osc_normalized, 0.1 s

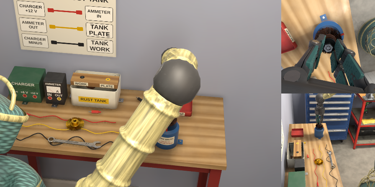R 684 -388 948, 1 1 -100, -87 49 0, 24. Camera -654 -541 2111, 76 15 -63, 22 -98 3

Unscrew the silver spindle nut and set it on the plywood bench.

[-0.001, -0.001, -0.002, 0.009, 0.011, -0.344, 0.58]
